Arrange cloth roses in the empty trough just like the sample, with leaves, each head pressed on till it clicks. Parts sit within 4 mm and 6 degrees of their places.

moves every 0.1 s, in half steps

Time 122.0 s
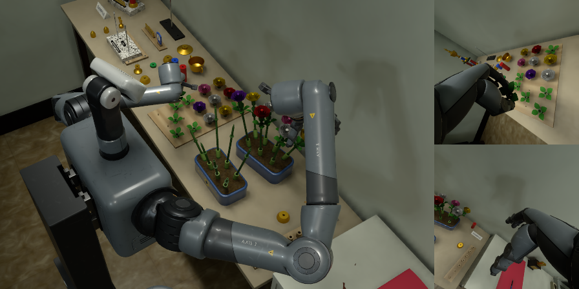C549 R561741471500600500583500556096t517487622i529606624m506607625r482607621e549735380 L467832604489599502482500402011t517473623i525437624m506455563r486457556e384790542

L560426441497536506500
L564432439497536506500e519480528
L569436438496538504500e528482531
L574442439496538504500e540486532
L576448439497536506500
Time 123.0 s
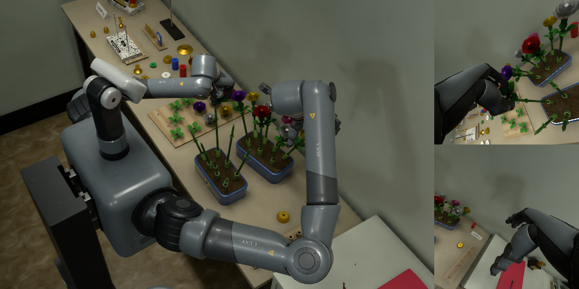C549 R561741472500600500583500556096t517487622i529606624m506607625r482607621e549735380 L507805569481598509423491436011t517473623i525437624m506455563r486457556e409785556

L581478429496536504500
L578480423496536504500
L573480419498536504500
L567484414498536504500
L562486408496536504500
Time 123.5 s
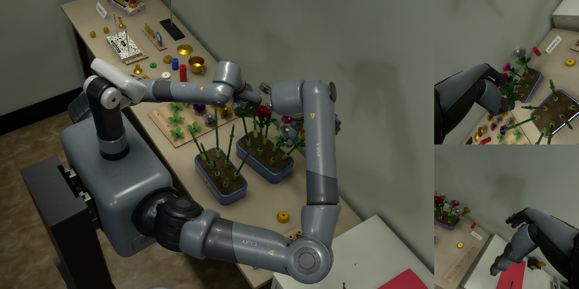C549 R561741472500600500583500556096t517487622i529606624m506607625r482607621e549735380 L526800547480597514407486466011t517473623i525437624m506455563r486457556e430784556

L554492403496538504500e565492489
L546500406498536504500e557494486
L531516422498526504500e538502484
L516530442498518502500
L503540470
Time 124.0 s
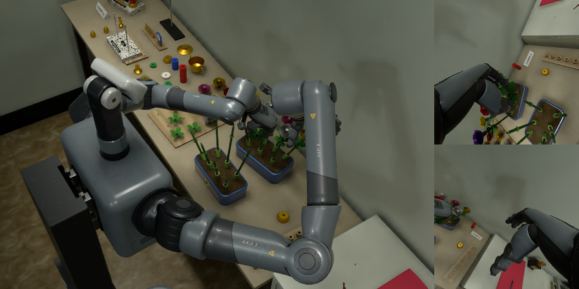C549 R561741471500600500583500556096t517487622i529606624m506607625r482607621e549735380 L535804526480596519402481490011t517473623i525437624m506455563r486457556e444783551

L493540495
L492526503498500498500
hold
hold
hold
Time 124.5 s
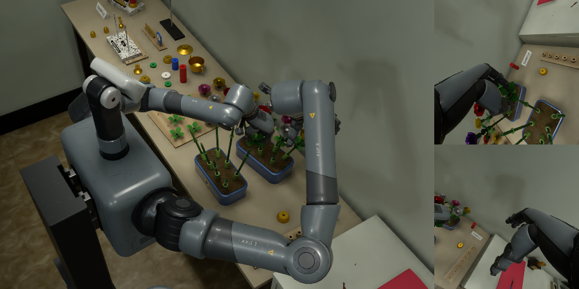C549 R561741472500600500583500556096t517487622i529606624m506607625r482607621e549735380 L534808527481596518402482491011t517473623i525437624m506455563r486457556e441786551

L496516502
L491532507
L489536509
L493530507
L496518502
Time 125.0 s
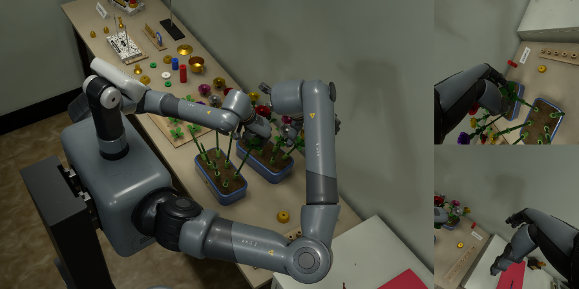C549 R561741472500600500583500556096t517487622i529606624m506607625r482607621e549735380 L533815528480596518402482491011t517473623i525437624m506455563r486457556e437788551

hold
hold
hold
L498500500
L498504502
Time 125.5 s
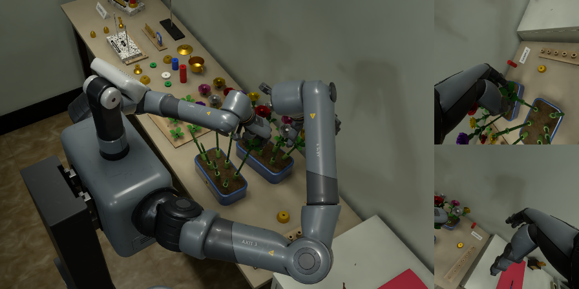C549 R561741471500600500583500556096t517487622i529606624m506607625r482607621e549735380 L532816528481596518402482491011t517473623i525437624m506455563r486457556e437788551

L496508502
L496510502
L498510502500500498500
L498510502
L496510502
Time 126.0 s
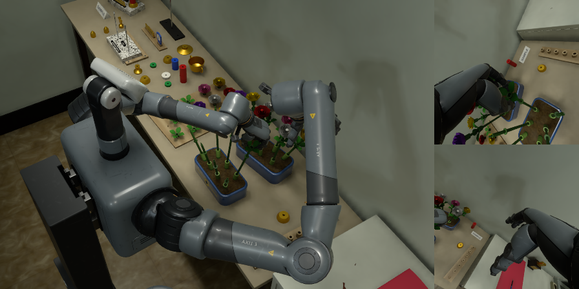C549 R561741471500600500583500556096t517487622i529606624m506607625r482607621e549735380 L532818529481597518402483491011t517473623i525437624m506455563r486457556e435789551

L496510502
L496510502
L496512502
L496512502
L498510502
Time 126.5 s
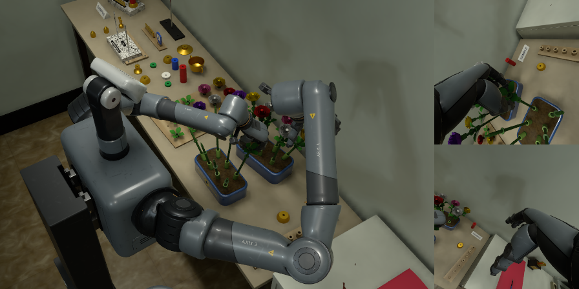C549 R561741471500600500583500556096t517487622i529606624m506607625r482607621e549735380 L531822529481597518402483491011t517473623i525437624m506455563r486457556e433790550

L498508502
L498510502
L496510502
L496510500
L498510500
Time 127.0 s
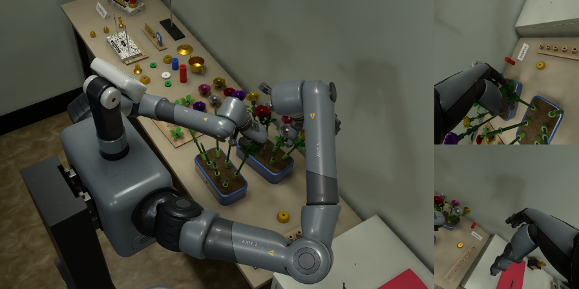C549 R561741472500600500583500556096t517487622i529606624m506607625r482607621e549735380 L530824530481597518402483491011t517473623i525437624m506455563r486457556e432790550

L498510502
L498510502
L496510500
L496510500
L498510502
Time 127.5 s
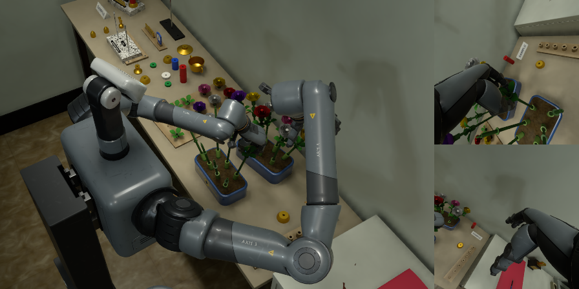C549 R561741472500600500583500556096t517487622i529606624m506607625r482607621e549735380 L530827530481597518402483491011t517473623i525437624m506455563r486457556e431791550

L498510502
L498510502
L498510502
L498508500
L498506500
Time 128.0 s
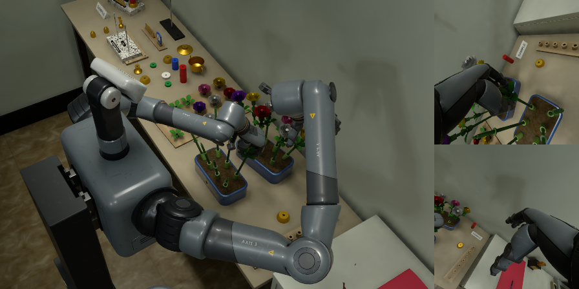C549 R561741472500600500583500556096t517487622i529606624m506607625r482607621e549735380 L530829531481597518402483491011t517473623i525437624m506455563r486457556e430792550

Lt500490498
hold
hold
Lt502495499i500504499
Lt501500500i500501500
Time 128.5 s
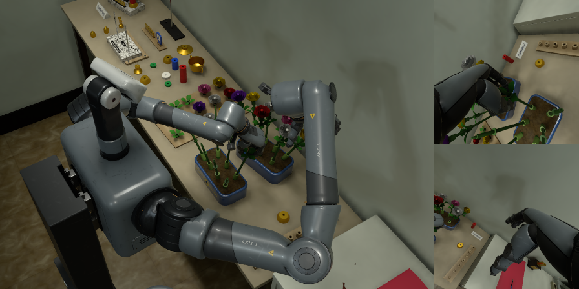C549 R561741471500600500583500556096t517487622i529606624m506607625r482607621e549735380 L529830531481597518402483491011t516473623i525437624m506455563r486457556e430792550

Lt501501500i500499500
Lt500502500i500499500
Lt500502500i500498500
Lt500503500i500497500
Lt501509500i501489500m500501504r500502504
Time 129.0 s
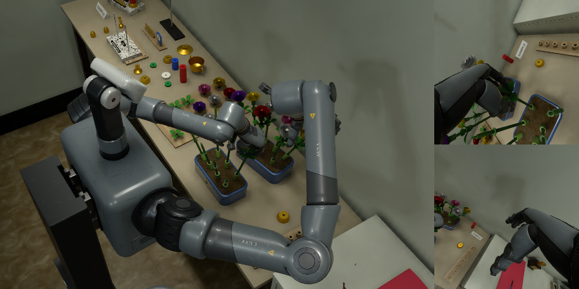C549 R561741472500600500583500556096t517487622i529606624m506607625r482607621e549735380 L529830531481597518402483491016t516477623i525434625m506455563r486457556e430792550

Lm500500506r500503506
Lt501505500m500500506r500502507
Lm500500506r500501506
Lm500500505r500500505
Lm500501504
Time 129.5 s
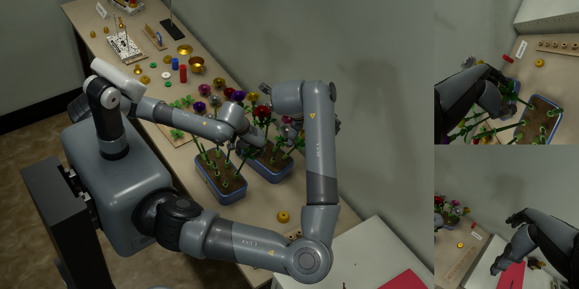C549 R561741471500600500583500556096t517487622i529606624m506607625r482607621e549735380 L529830531481597518402483491027t517483623i526424625m506456572r487460565e430792550

Lm500500503
hold
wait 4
L502490498
L506474495
L507462493
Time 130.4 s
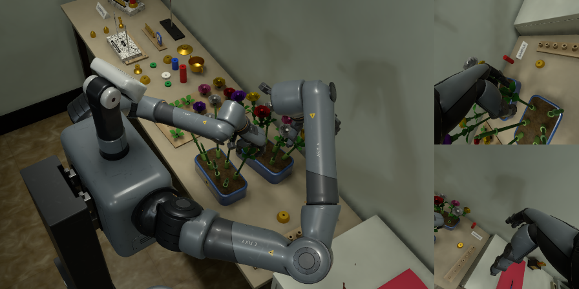C549 R561741472500600500583500556096t517487622i529606624m506607625r482607621e549735380 L530827530481597518402483491027t517483623i526424625m506456575r487460566e431791550

L509456491
L509452491
L509450491
L509444493
L509432493
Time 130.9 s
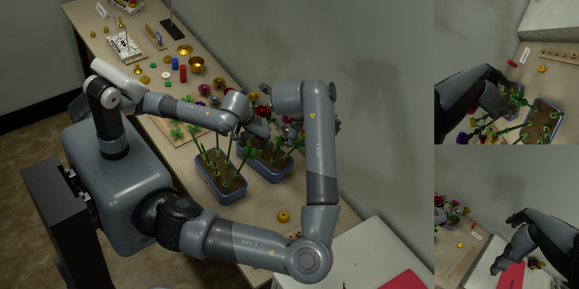C549 R561741471500600500583500556096t517487622i529606624m506607625r482607621e549735380 L532814528481597518402483491027t517483623i526424625m506456575r487460566e437788551

L508430495
L506444495
L502464498e515482508
L500484500
hold
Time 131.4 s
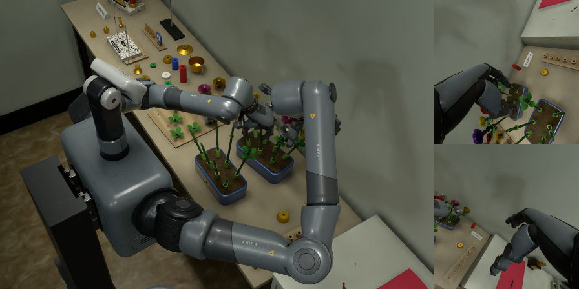C549 R561741471500600500583500556096t517487622i529606624m506607625r482607621e549735380 L533802527481597518402483491027t517483623i526424625m506456575r487460566e442784552

hold
B500500498
B500500494
B500500486
B499500477
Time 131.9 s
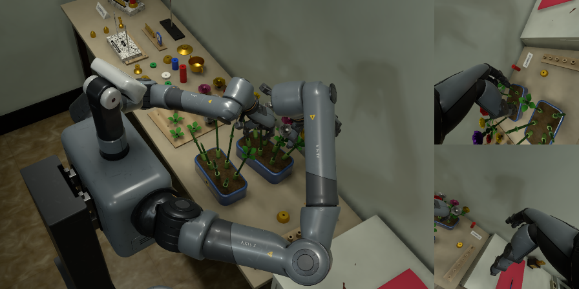C549 R561741470500600500583500555096t517487622i529606624m506607625r482607621e548735379 L534802526482597518402483492027t517483623i526424625m506456575r487460566e443784552

B499500470
L502498496 B499500464
R500500496 B499500457
B498500451
R500500498 B498500446
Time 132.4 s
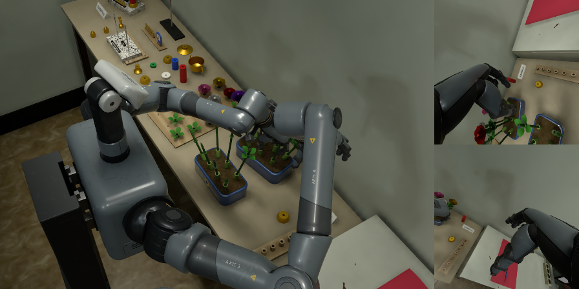C549 R564741450500600500591500542096t517487622i529606624m506607625r482607621e538735362 L546802509484597520402483506027t517483623i526424625m506456575r487460566e459784549

L500500498 B498500441
B498500435
R500498498 B498500430
B497500426
B497500423
